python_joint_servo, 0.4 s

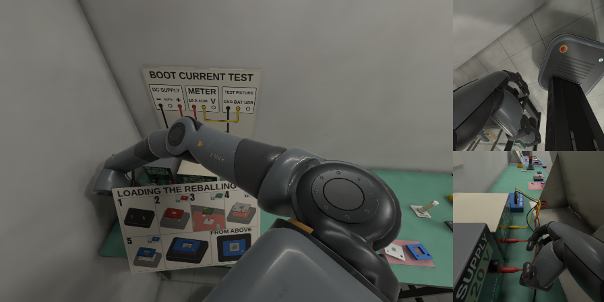R joints 84 15 -114 44 -79 96 32, 547 -134 841, 31 -45 -84, -91 -40 -12, 11, tips 17 27 108, 26 66 109, 6 44 75, -13 40 67. L joints -40 36 -20 125 40 -100 81, 102 225 724, -66 -65 -39, 0 -52 85, 29, tips 17 -15 108, 27 -77 109, 6 -44 75, -13 -40 67. Torso joints 688. Base. Head -43 45. Camera 110 -56 1447, 52 -49 -70, -68 -73 0
right.servo_j([1.458, 0.263, -1.993, 0.770, -1.379, 1.681, 0.558])
right.gripper.move(0.011)
right.move_thumb(0.017, 0.027, 0.108)
right.move_index(0.026, 0.066, 0.109)
right.move_middle(0.006, 0.044, 0.075)
right.move_ring(-0.013, 0.040, 0.067)
left.servo_j([-0.690, 0.622, -0.343, 2.175, 0.702, -1.737, 1.407])
left.gripper.move(0.029)
left.move_thumb(0.017, -0.015, 0.108)
left.move_index(0.027, -0.077, 0.109)
left.move_middle(0.006, -0.044, 0.075)
left.move_ring(-0.013, -0.040, 0.067)
torso.move(0.688)
base.move(0.000, 0.000, 0.000)
head.move(-0.749, 0.777)

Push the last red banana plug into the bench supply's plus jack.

right.servo_j([1.528, 0.429, -1.937, 0.959, -1.341, 1.668, 0.552])
right.gripper.move(0.012)
left.servo_j([-0.691, 0.622, -0.344, 2.176, 0.700, -1.736, 1.409])
left.move_thumb(0.017, -0.015, 0.109)
head.move(-0.747, 0.777)
